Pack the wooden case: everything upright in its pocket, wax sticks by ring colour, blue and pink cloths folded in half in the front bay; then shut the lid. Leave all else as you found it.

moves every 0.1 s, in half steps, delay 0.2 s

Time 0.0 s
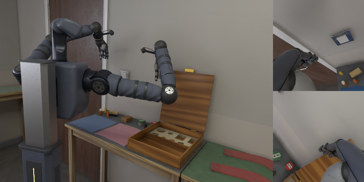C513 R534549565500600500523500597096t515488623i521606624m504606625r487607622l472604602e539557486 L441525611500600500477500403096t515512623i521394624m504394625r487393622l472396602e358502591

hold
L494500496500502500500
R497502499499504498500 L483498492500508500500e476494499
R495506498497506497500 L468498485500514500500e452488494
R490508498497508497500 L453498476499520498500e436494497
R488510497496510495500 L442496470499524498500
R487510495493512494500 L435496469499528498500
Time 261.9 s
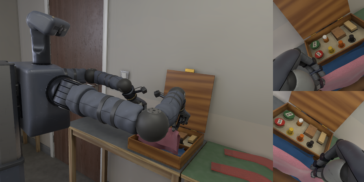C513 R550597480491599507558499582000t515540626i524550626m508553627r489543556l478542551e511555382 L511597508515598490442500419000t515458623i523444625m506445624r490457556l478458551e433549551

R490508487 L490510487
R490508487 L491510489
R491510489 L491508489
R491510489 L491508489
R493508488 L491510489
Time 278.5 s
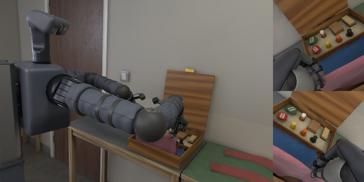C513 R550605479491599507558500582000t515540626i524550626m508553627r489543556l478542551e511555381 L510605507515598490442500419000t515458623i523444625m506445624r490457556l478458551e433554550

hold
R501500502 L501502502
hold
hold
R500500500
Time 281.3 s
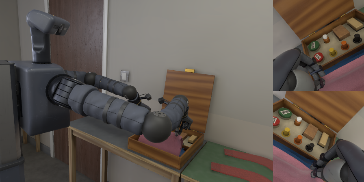C513 R557608490491599507558499582000t515540626i524550626m508553627r489543556l478542551e517560393 L518608518515598490442500419000t515458623i523444625m506445624r490457556l478458551e432555552

R497506497e498498496 L497504499
R493494490 L492496492
R493490488 L491488489
R493490488 L491490489
R493490490 L493490490
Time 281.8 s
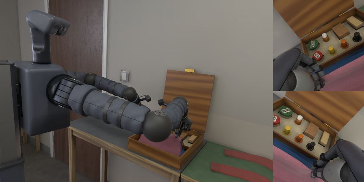C513 R557609489491599507558499582000t515540626i524550626m508553627r489543556l478542551e516559392 L517609517515598490442500419000t515458623i523444625m506445624r490457556l478458551e432556552

R492492491 L493492488
R491494489 L491494489
R490496487 L490496487
R490498487 L490498487
R490498487 L490500487
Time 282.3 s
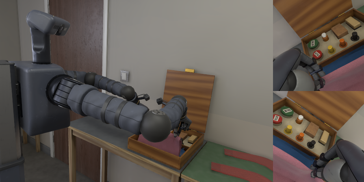C513 R554607486491599507558499582000t515540626i524550626m508553627r489543556l478542551e514558388 L515607513515598490442500419000t515458623i523444625m506445624r490457556l478458551e432554551

R491500489 L491500489
R493500490 L492500491
R495500493 L495500493
hold
hold
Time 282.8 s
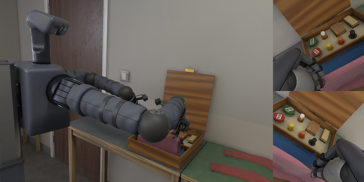C513 R552607483491599507558499582000t515540626i524550626m508553627r489543556l478542551e513557385 L513607510515598490442500419000t515458623i523444625m506445624r490457556l478458551e432554551

hold
hold
R500498500
hold
R500504500 L500506500e501512497
R501512502 L501512502
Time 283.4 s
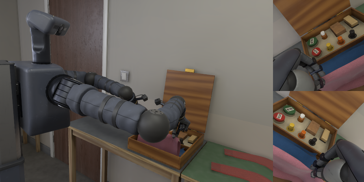C513 R552607483491599507558499582000t515540626i524550626m508553627r489543556l478542551e513557385 L513607510515598490442500419000t515458623i523444625m506445624r490457556l478458551e432554551

R502516504 L502516504
R502516506 L502514506
R503516507 L503516507
R506518508 L506516508
R507518510 L507516510
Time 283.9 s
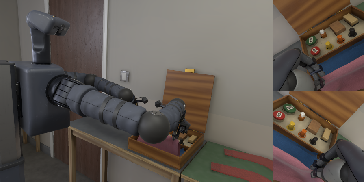C513 R553611484491599507558499582000t515540626i524550626m508553627r489543556l478542551e513558387 L513611511515598490442500419000t515458623i523444625m506445624r490457556l478458551e432557551

R507516512 L507516512
R509516511 L508516514
R507516512 L508516514
R507516512 L507518512
R507516512 L507518512
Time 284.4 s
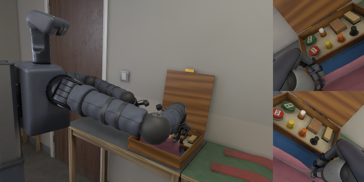C513 R555615487491599507558499582000t515540626i524550626m508553627r489543556l478542551e515561390 L516616515514598490442500419000t515458623i523444625m506445624r490457556l478458551e432560551

R509516511 L509516511
R510516513 L508514514e498524496
R508516514 L508514514e495528498
R508514514 L508516514e497522497
R508514514 L508514514e497514499
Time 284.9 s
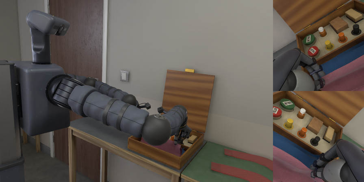C513 R558620491491599507558500582000t515540626i524550626m508553627r489543556l478542551e516563395 L518620518514598490442500419000t515458623i523444625m506445624r490457556l478458551e431564550

R510514513 L510514513
R510514513 L510514513
R508514514 L508514514
R510512513 L508512514
R508512514 L508512514
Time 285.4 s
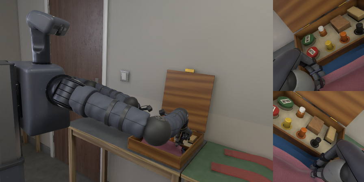C513 R560624495491599507558500582000t515540626i524550626m508553627r489543556l478542551e518566399 L521624522514598490442500419000t515458623i523444625m506445624r490457556l478458551e431567550

R510510513 L510512513
R510510513 L510510513
R510508513 L507510512
R508508514 L507510512
R508508514 L507508512
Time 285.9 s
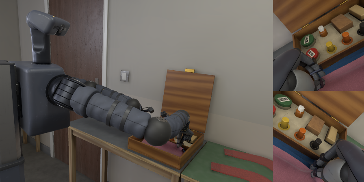C513 R563627498491599507558500582000t515540626i524550626m508553627r489543556l478542551e518569404 L524628526514598490442500419000t515458623i523444625m506445624r490457556l478458551e431568549

R507506510 L507506510
R504504505 L505504507
R501500502
R500500500
hold
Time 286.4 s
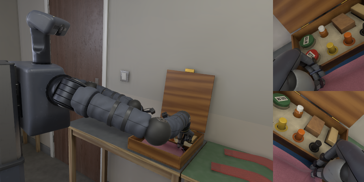C513 R565629501491599507558499582000t515540626i524550626m508553627r489543556l478542551e519570407 L525629528514598490442500419000t515458623i523444625m506445624r490457556l478458551e431569548

hold
R502500504 L502498506
R505498507 L504498509
R507496510 L506498508
R507498510 L506498508
L503500507
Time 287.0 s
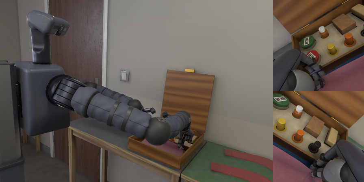C513 R566629502491599507558499582000t515540626i524550626m508553627r489543556l478542551e519570408 L526629529515598490442500419000t515458623i523444625m506445624r490457556l478458551e431568548

hold
hold
hold
Rt503534485i495485493m496483490 L499498498t503477490m499511495
R497498499t501523491i497491496m497489493r500499504l501499502 Lt502488495i499507497m499505497r500501502l500501501
R497498497t500503497i499504499m498502497r501498508l501498506 L497496497t500501500i501500500m500499500r500502507l501502506
